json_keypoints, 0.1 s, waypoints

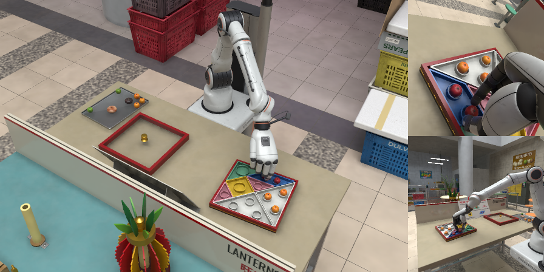R 446 485 46, 0 0 -100, 77 64 0, 9, tips 22 44 177, 22 87 178, 9 62 98, -14 58 87, -31 57 79. Base. Camera 1650 963 1348, -63 -41 -66, -56 83 2
{"arm": {"points": [446.1, 485.6, 165.6, 434.5, 476.0, 45.6, 457.0, 494.6, 45.5], "thumb": [22.4, 44.1, 176.6], "index": [21.8, 87.2, 178.2], "middle": [9.2, 62.0, 98.5], "ring": [-13.7, 58.0, 87.3], "little": [-30.6, 56.8, 79.0]}, "base": [0.0, 0.0, 0.000]}

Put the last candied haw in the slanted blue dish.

{"arm": {"points": [445.8, 485.4, 165.8, 435.6, 477.2, 45.9, 455.8, 493.8, 45.8], "thumb": [22.4, 46.1, 176.6], "index": [21.8, 85.1, 178.2], "middle": [9.2, 62.2, 99.8], "ring": [-13.7, 58.0, 89.3], "little": [-29.6, 55.9, 79.8]}, "base": [0.1, -0.5, 0.000]}
